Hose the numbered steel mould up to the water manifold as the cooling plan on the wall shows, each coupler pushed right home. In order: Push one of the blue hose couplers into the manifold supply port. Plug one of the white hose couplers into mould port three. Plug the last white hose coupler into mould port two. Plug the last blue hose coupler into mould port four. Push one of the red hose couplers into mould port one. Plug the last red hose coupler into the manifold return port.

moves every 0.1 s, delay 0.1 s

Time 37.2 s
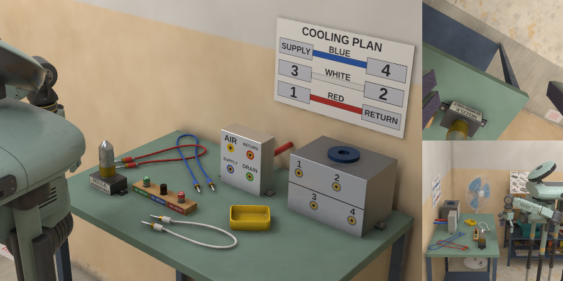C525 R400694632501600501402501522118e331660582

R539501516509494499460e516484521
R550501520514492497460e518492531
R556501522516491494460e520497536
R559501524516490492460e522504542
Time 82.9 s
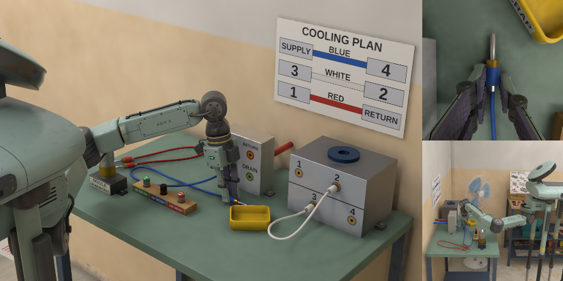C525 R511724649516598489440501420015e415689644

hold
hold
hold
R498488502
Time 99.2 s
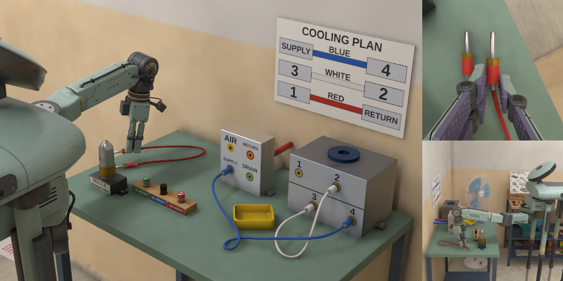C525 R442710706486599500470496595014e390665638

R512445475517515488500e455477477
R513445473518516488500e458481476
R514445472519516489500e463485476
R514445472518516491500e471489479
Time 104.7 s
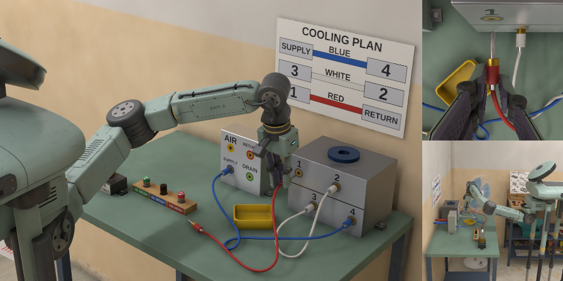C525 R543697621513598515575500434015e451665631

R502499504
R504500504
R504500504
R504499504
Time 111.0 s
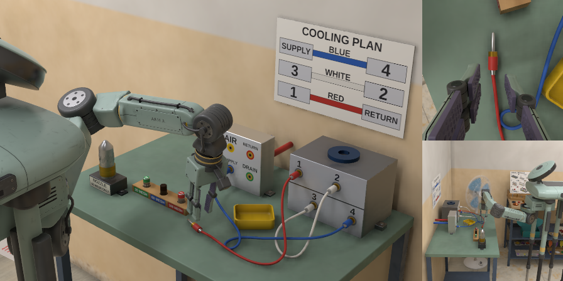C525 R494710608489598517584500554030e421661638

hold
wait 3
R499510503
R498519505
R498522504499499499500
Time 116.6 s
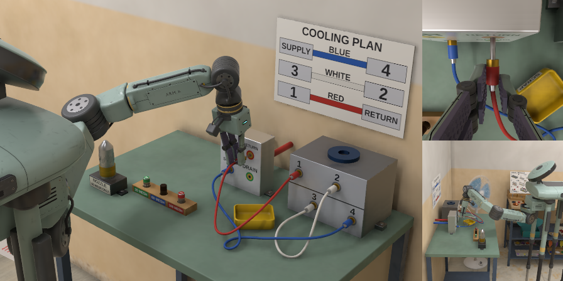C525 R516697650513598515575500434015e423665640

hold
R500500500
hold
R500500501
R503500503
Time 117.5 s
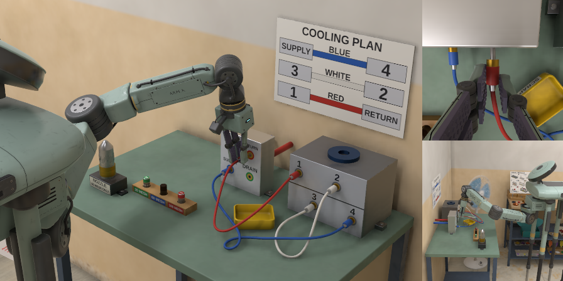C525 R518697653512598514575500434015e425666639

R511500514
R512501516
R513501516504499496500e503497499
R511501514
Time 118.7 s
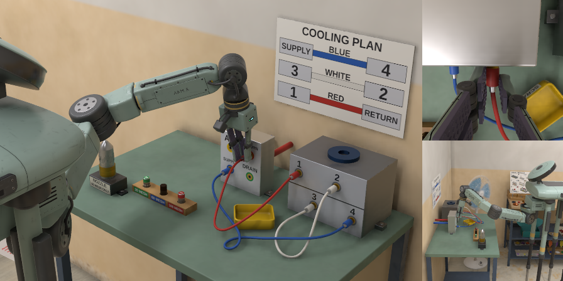C525 R521697655514598516575500434014e427665639

hold
hold
R500499500500500500500
hold
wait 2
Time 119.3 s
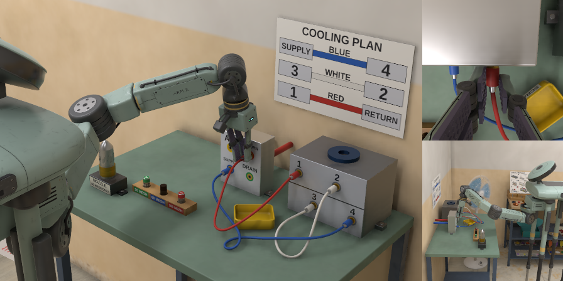C525 R520697655514598516575500434014e426665639

R500500500
hold
hold
hold
R500500500500500500515
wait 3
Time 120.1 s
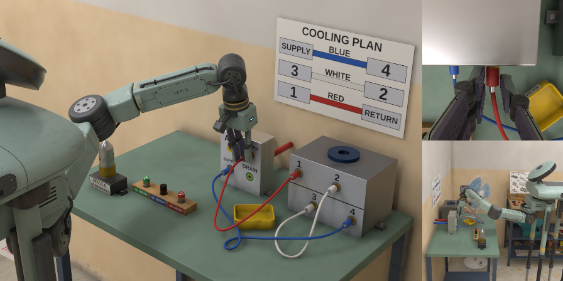C525 R520697655514598516575500434026e427666639

hold
hold
R499498499
R495490495
R490481489501500499500
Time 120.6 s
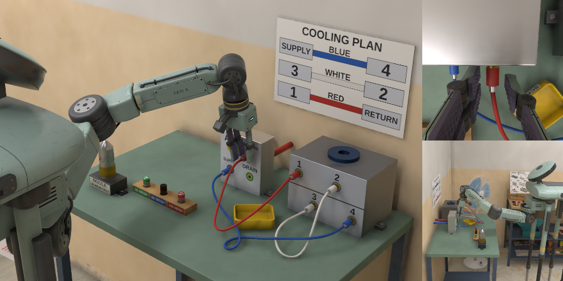C525 R520696655514598516575500434030e426665639

R483473480505500495500
R477472473508500491500e464488500
R473476464508500490500e460487498
R473481458507500492500
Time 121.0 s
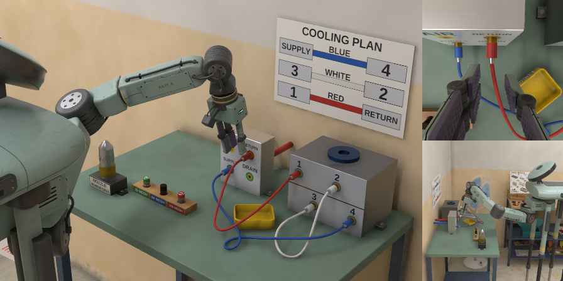C525 R512685645523594524575499434030e412660639

R477485458506500494500
R481486459505500496500
R484488464504500498500e491487494
R487491470504500499500e494486493
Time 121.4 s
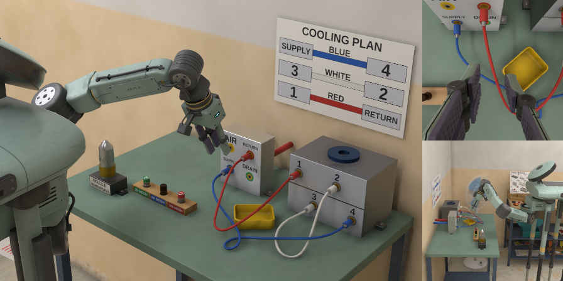C525 R502678627531589533575498434030e404655636

R491494478503500499500
R494496486
R497497493
hold
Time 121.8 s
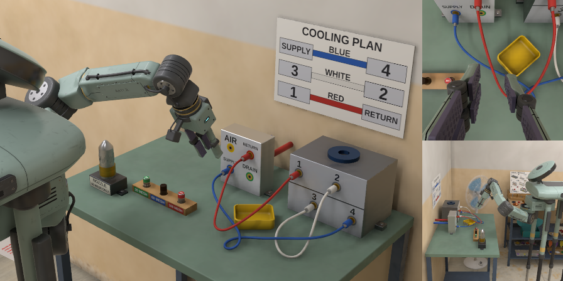C525 R499675618532587537575500434030e403652635

hold
hold
hold
hold
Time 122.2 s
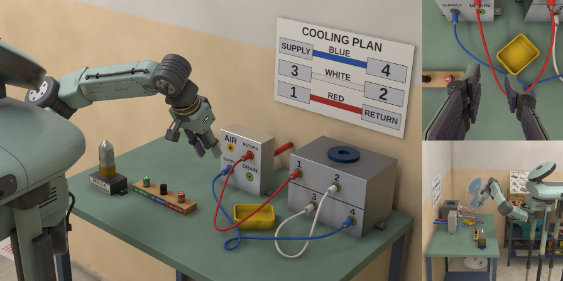C525 R499675618532587536575500434030e403652635

hold
hold
hold
hold
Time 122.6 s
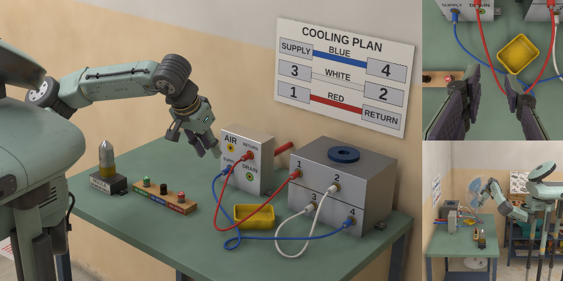C525 R499675618532588536575500434030e403652635

hold
hold
hold
hold
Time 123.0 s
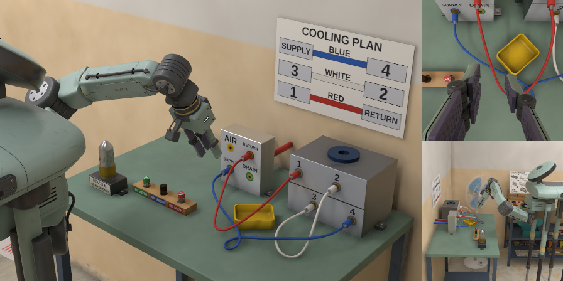C525 R499675618532588536575500434030e403652635

done
